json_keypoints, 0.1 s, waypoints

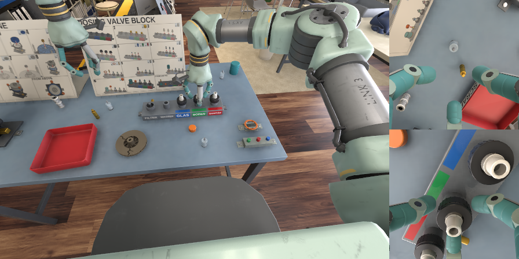R 580 -71 69, 0 0 -100, 100 0 0, 45, tips 0 -31 146, 26 15 147, -26 15 147. L 627 299 187, 0 0 -100, -47 -88 0, 45, tips 0 31 147, 26 -16 146, -26 -15 147. Base. Head -6 52. Camera 102 -7 488, 61 -6 -79, -10 -99 0
{"right": {"points": [580.5, -70.2, 188.5, 548.1, -70.5, 68.6, 612.7, -70.6, 68.5], "thumb": [0.0, -30.6, 146.3], "index": [26.1, 14.9, 146.6], "middle": [-26.4, 14.9, 146.6]}, "left": {"points": [627.2, 298.6, 307.1, 612.1, 270.0, 187.1, 642.5, 327.3, 187.1], "thumb": [0.0, 30.6, 146.8], "index": [26.1, -15.8, 146.5], "middle": [-26.3, -14.9, 146.8]}, "base": [0.0, 0.0, 0.000], "head": [-0.102, 0.908]}

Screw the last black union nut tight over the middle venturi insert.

{"right": {"points": [580.2, -70.4, 187.9, 551.7, -69.8, 68.0, 608.1, -71.8, 67.9], "thumb": [0.0, -26.6, 146.3], "index": [22.1, 12.9, 146.6], "middle": [-22.4, 12.9, 146.6]}, "left": {"points": [627.2, 298.2, 307.5, 611.4, 270.3, 187.4, 642.3, 327.1, 187.5], "thumb": [0.0, 30.7, 146.8], "index": [25.8, -16.2, 146.4], "middle": [-26.9, -14.3, 146.7]}, "base": [0.3, 0.2, 0.000], "head": [-0.100, 0.908]}
